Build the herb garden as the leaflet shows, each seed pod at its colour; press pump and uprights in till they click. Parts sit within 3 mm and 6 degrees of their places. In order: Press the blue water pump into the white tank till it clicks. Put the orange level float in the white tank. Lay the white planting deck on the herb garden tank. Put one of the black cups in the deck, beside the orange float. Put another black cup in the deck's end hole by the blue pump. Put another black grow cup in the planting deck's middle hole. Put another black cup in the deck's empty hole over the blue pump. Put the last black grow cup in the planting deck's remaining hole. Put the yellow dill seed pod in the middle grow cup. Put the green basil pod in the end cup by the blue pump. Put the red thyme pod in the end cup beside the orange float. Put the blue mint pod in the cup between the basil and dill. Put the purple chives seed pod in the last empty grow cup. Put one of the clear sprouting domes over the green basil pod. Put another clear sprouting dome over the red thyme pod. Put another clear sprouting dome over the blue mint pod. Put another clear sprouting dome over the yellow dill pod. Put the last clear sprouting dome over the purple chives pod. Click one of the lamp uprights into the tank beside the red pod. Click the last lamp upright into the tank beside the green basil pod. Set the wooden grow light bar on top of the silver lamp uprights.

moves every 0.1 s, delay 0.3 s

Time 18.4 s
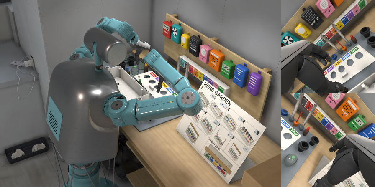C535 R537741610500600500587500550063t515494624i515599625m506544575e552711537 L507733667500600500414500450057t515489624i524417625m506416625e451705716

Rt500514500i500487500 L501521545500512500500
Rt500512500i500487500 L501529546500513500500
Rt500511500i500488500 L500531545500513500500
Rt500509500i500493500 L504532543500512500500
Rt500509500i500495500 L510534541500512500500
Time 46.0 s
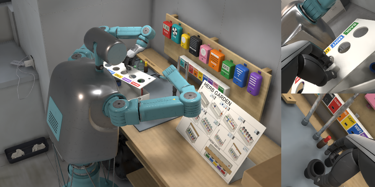C535 R557776642500600500571500570058t515510625i524583626m506583625e556725553 L488757684490599496576510564005t517463623i523442625m507444625e450722721

L498503497500509500500e504494497
hold
L500500499
L500500500500500501500
hold
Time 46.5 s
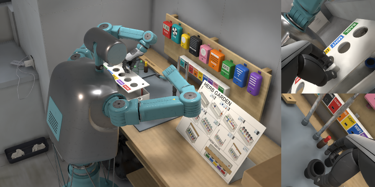C535 R557776642500600500571500570058t515510625i524583626m506583625e556725553 L487760682490599498589510545005t517463623i523442625m507444625e452718720

hold
L500501499499501501500
L501503499499502502500e504499498
L501507500e502500499
L501512500e501502500
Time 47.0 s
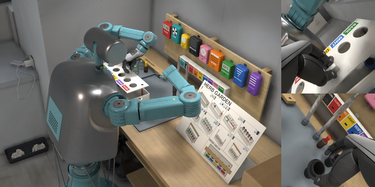C535 R557776642500600500571500570058t515510625i524583626m506583625e556725553 L487760682489599498589510545005t517463623i523442625m507444625e453719719

L500515500
L500516500
L500515500
L499513500
L499508500
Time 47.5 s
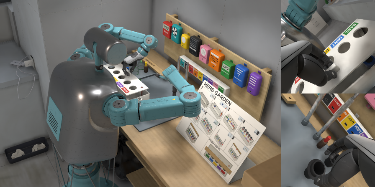C535 R557776642500600500571500570058t515510625i524583626m506583625e556725553 L487766682488599498589512543005t517463623i523442625m507444625e454721719

hold
hold
hold
L501500501
L502501501
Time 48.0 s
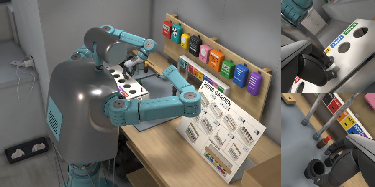C535 R557776642500600500571500570058t515510625i524583626m506583625e556725553 L487770682488599498589512543005t517463623i523442625m507444625e454723720

L501506501
L500509500
L500507500
L500502500499500499500
L500500500
L500500500500500500500
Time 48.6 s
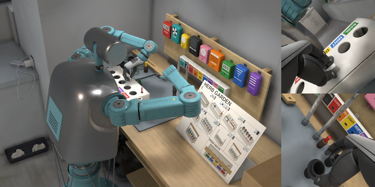C535 R557776642500600500571500570058t515510625i524583626m506583625e556725553 L487773682488599498589512543005t517463623i523442625m507444625e454724720

hold
L500500500t504475488i498514494m498514493
R500500500499499500500 Lt500501500i500501500m500501500
L500500500i500499500m500499500
R500500500500500500500 Lt500501500i500498500m501498500
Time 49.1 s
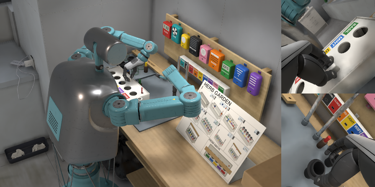C535 R557776642500600500571500570058t515510625i524583626m506583625e556725553 L487774682488599498589511543005t517463623i523442625m506444625e454725720

Lt500501499m500498499
Lt500502499i500498499m500498499
Lt499506500i500494499m500493499
Lt499505501i500494500m500495500
L500494501i500496501
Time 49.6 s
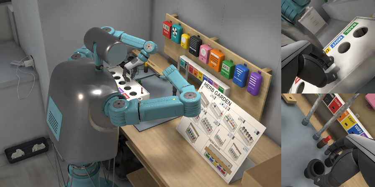C535 R557776642500600500571500571058t515510625i524583626m506583625e556725553 L487774682488599498589512543011t517466623i523439625m507440625e454725720

L500483504500499500500i500500501e496488500
L500476509501494500500e493486501
L500476514502487499500
L501482519502483499500
L501487523502481499500
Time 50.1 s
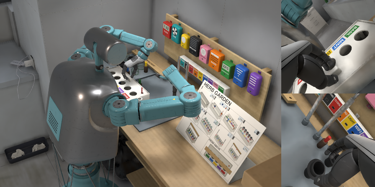C535 R557776642500600500571500571058t515510625i524583626m506583625e556725553 L487768684488599498588511546021t516472624i523435626m507435625e453721720

L501492524502481500500
L501496524502481500500
L501499525502481499500
L501501525503480499500e485498504
L501502525503481499500
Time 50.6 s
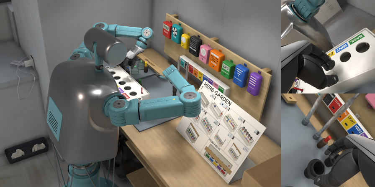C535 R557776642500600500571500571058t515510625i524583626m506583625e556725553 L488761695490599497568508573021t516472624i523435626m507435625e444720723

L501503524502481499500
L501504524501481499500
R500500500 L501504525502481499500
L501503525502481499500
L501503524502481499500
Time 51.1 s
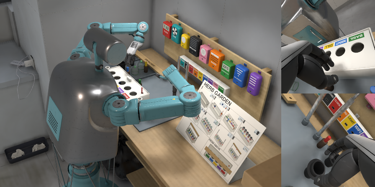C535 R557776642500600500571500571058t515510625i524583626m506583625e556725553 L489763708493600498539505592021t516472624i523435626m507435625e436721725

L501504524502481499500
L501504525502481499500
L501504525501481499500e490500501
L501504524501481499500e491499501
L501503524501481499500
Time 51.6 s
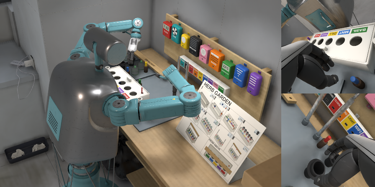C535 R557776642500600500571500571058t515510625i524583626m506583625e556724553 L489765721495600499505501600021t516472624i523435626m507435625e431723727

L501503525501481499500
L501504525501481499500
L501504525502481499500
L501503524501480499500
L501503524501480498500
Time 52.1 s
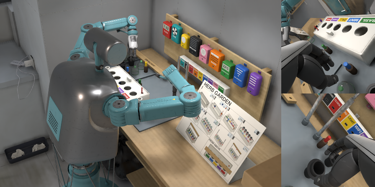C535 R557776642500600500571500571058t515510625i524583626m506583625e556725553 L490767734497600499470500596021t516472624i523435626m507435625e427723727

L501504525501481498500
L501504525501481499500
L502504525501483499500
L502504525501488499500e507498500
L501503520500493499500
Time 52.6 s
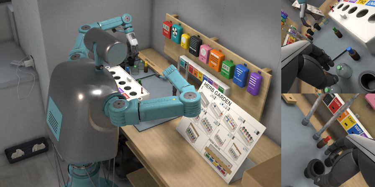C535 R557776642500600500571500571058t515510625i524583626m506583625e556725553 L491768747499600499439500579021t516472624i523435626m507435625e423725728

hold
L500501502500499500500
hold
hold
R500507500t500505500i500495500m500495500
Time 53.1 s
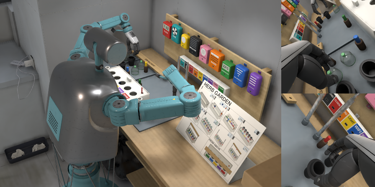C535 R557776642500600500571500571058t515510625i524583626m506583625e556725553 L492770755500600499429501571021t516472624i523435626m507435625e426725727

R500513500
R499516499m500495500
R499514499t500504500i500495500m500495500
R500509500t500504500i500495500m500495500
Rt500504500i500495500m500495500
R500501500t500504500i500494500m500495500
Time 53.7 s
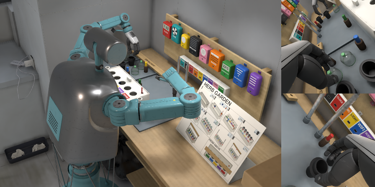C535 R556781642500600500571500571049t515515625i524579626m506578625e556728553 L492770755500600500430500571021t516472624i523435626m507435625e426725727

Rt500504500i500494500m500495500
Rt500499500i500494500m500499500
Rt500499500i500497500
Rt500505499i500497499m500497499
Rt500510499i500496499m500495499
